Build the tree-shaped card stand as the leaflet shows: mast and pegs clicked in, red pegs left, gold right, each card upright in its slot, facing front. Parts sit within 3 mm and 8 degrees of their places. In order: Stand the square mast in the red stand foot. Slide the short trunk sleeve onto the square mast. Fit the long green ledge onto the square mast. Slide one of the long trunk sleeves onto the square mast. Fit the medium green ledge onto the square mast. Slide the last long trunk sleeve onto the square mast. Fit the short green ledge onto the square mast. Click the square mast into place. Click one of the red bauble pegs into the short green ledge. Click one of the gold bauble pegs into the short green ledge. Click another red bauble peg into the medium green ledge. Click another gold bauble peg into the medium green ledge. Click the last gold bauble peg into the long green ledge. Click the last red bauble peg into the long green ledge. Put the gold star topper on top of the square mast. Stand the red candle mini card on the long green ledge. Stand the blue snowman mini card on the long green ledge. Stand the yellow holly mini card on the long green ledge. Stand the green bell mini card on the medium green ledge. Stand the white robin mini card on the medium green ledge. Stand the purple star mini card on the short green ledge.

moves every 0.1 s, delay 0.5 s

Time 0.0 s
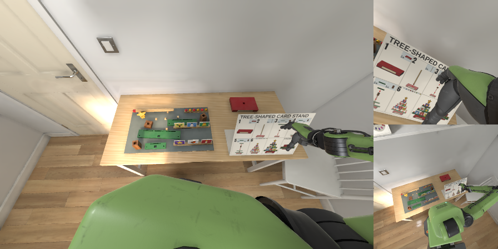C561 R621641309500600500520500598096t515488623i521606624m504606625r487607622e624533243 E511561

hold
R493504494501504501500
R484509483501509503500
R476512475502513505500
R472510472502515506500
R471508472502516506500
R471505473502516506500
R470502474502516506500
R470499474501515506500
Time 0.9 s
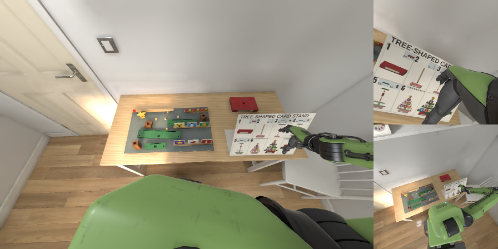C561 R615644303496600502531499595096t515488623i521606624m504606625r487607622e625537237 E511561

R471496474501515505500
R473493476501515505500
R480493483501511504500
R491497492500505502500
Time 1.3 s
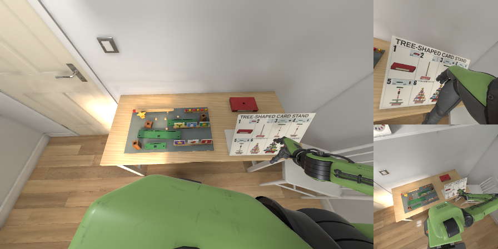C561 R602646291488599507553500585096t515488623i521606624m504606625r487607622e626546225 E511561

hold
hold
hold
hold
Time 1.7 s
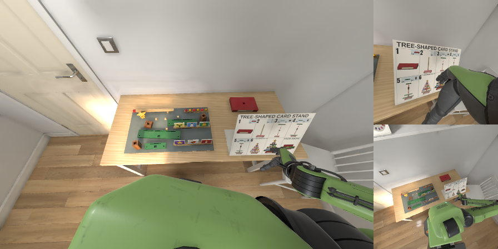C561 R591644282483598512569503572096t515488623i521606624m504606625r487607622e625554215 E511561

B500500501
B499500507
B499500517
B498500529
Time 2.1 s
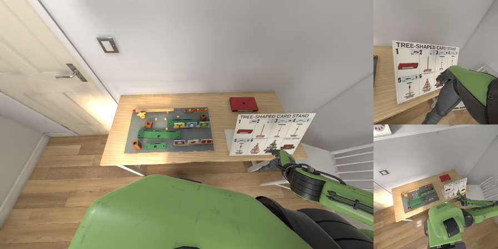C561 R591644281483598512570504572096t515488623i521606624m504606625r487607622e625553215 E511561

B497500541
R499499501 B496500551
R499499501 B495500559
B494500566
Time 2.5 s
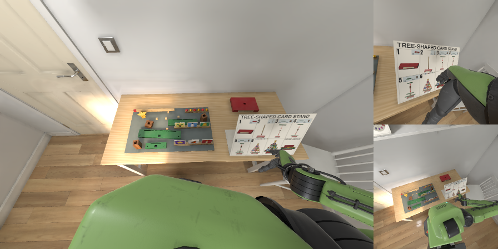C561 R591644282482598512570504572096t515488623i521606624m504606625r487607622e625553216 E511561

B494500572
B494500576
R499500501 B494500578
B494500579
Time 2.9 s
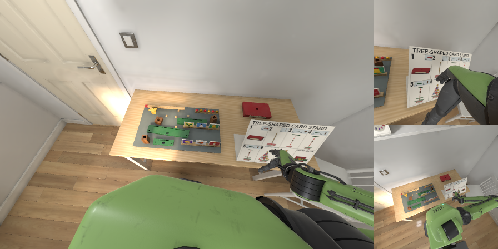C561 R591643282482598512570504572096t515488623i521606624m504606625r487607622e625553216 E511561

B494499579
B494500575
B494500570
B495500563
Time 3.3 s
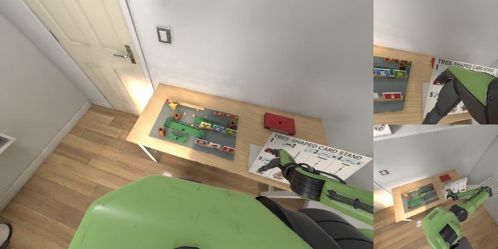C561 R591643282482598512570504572096t515488623i521606624m504606625r487607622e626553216 E511561

B495500556
B496500546
R500500500 B497500536
B498500525
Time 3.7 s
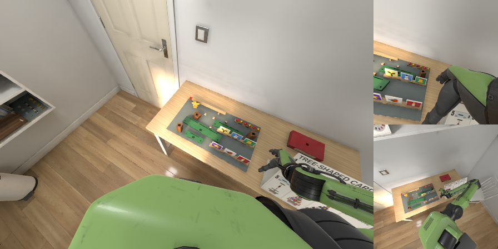C561 R591643282482598512570504572096t515488623i521606624m504606625r487607622e626553216 E511561

B499500513
R500500499 B502500507
B508500513
B516500527
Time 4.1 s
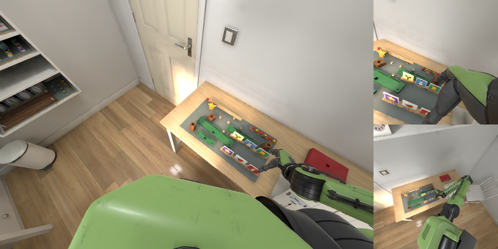C561 R591643282482598512570504572096t515488623i521606624m504606625r487607622e626553216 E511561

B525501542
R500501505 B533501554
R499501505 B538502562
B542502570
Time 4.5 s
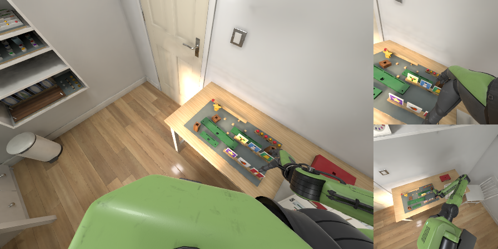C560 R591643282483598512570503572096t515488623i521606624m504606625r487607622e626553217 E511561

B543503572
B543503572
B541503568
B537502561
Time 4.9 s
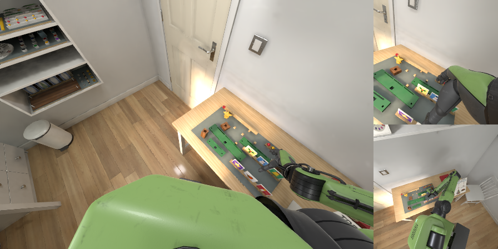C561 R591643282482598512570504572096t515488623i521606624m504606625r487607622e625553216 E511561

B531502552
B524501540
R499499497 B516501525
B507500511
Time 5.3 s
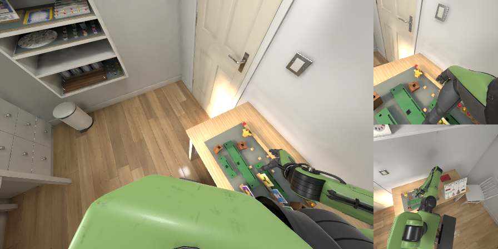C561 R591644282482598512570504572096t515488623i521606624m504606625r487607622e625553216 E511561

hold
hold
R500501499
R500508501e500508501
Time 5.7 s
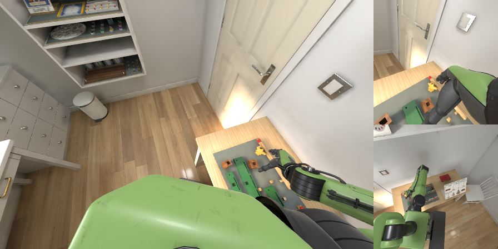C561 R591644281482598512570504572096t515488623i521606624m504606625r487607622e626553215 E511561

R500517502e500516500
R499524501e500523498
R499526499e499526495
R499524499e499525496
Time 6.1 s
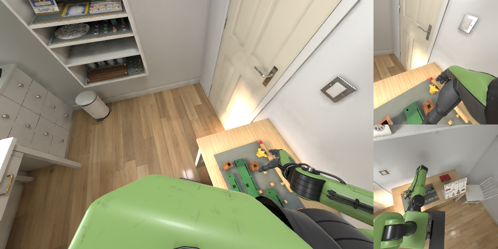C561 R591643282482598512570504572096t515488623i521606624m504606625r487607622e626553216 E511561

R499520501e501519504
R499513502e502510508
hold
hold
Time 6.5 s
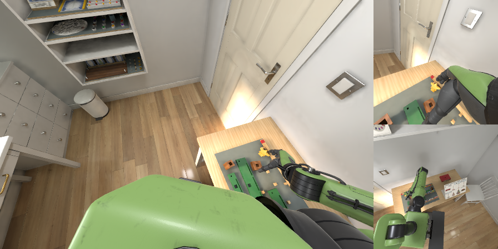C561 R591644281482598512569504572096t515488623i521606624m504606625r487607622e625554214 E511561

hold
hold
hold
hold
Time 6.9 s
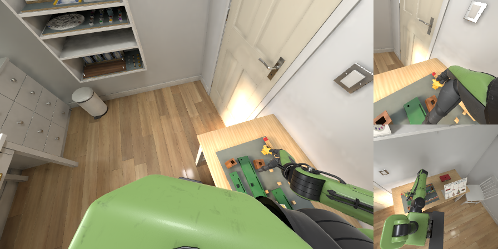C561 R591643282482598512570504572096t515488623i521606624m504606625r487607622e626552216 E511561

Ri501500500r500494501
Ri502500500m501500500r500467498
Rm502500500r502438474
Ri502500500r502444453
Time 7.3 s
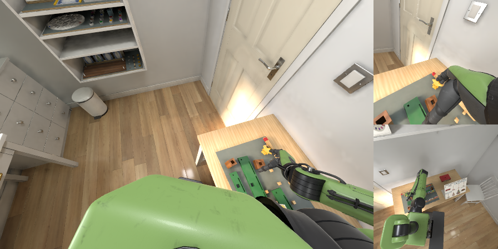C561 R591643282482598512570504572096t515488623i521606624m504606625r487607622e626553216 E511561

Rr504470450
Rr502493472
hold
Rr500500495
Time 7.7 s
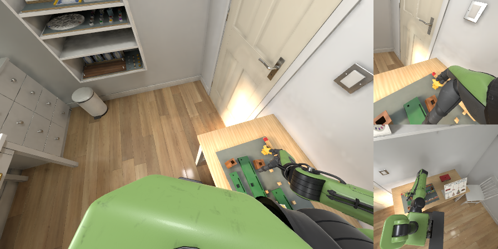C561 R591643282482598512570504572096t515488623i523605624m505606625r486571618e626553216 E511561

R506502499500503500500t500507501i500490501m500492500
R519507498501508498500t500512501i500485501m500488500
R529512497502513497500t500512501i500486500m500488500
R534513494502515498500t500513500i500489500m500488500
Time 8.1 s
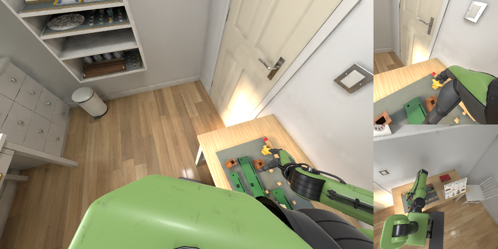C561 R591643282482598512570504572096t515488623i524605624m506606625r490540570e626553216 E511561

R534513491501516497500t500513500i500488500m500488500
R534514491501516497500t500513500i500487500m500488500
R532514489501516497500t500512500i500490500m500488500
R531514486501516497500t500504500m500495500
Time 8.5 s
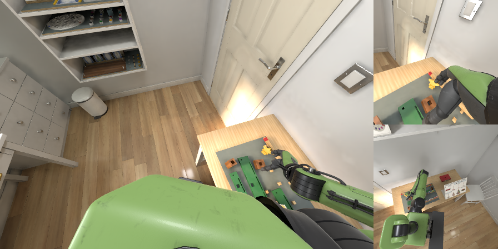C561 R598646281486598515577501564080t515499624i524591625m506595625r490541566e625557211 E511561

R530514483501516498500t500503500m500495500
R528514482501515498500t500503500m501497500
R521511486500512498500t500502500i500498500m500498500
R510505493t501511498i499494499m500494498r500500498
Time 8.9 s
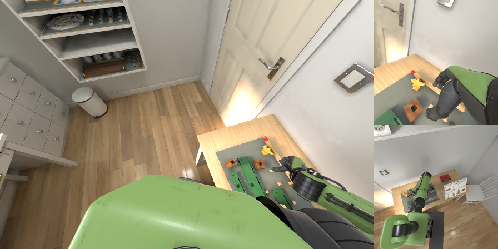C561 R613652277494598519590497544051t515513624i524577625m506581625r490541566e622562204 E511561

Rt500502500i500499500m500498500r500499500
Rt500499500i500502500m500500501
Rm500502501r500500501
hold
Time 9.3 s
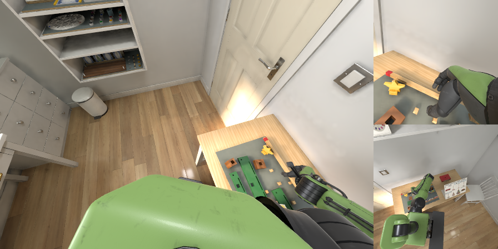C561 R625658270501598521597494523043t515517624i524575625m506576625r490541566e619568198 E511561

R500500500
R500500501
hold
hold
